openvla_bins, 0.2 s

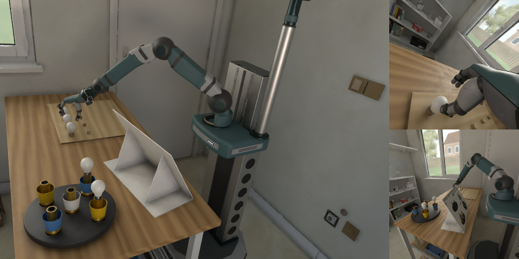R -618 -68 1442, -34 83 44, -93 -35 -5, 59, tips 15 10 125, 21 84 126, 4 83 126. Base. Camera 796, 14 -88 -44

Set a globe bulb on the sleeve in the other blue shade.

127 128 133 126 129 130 157 128 128 128 128 128 128 128 128 128 128 128 128
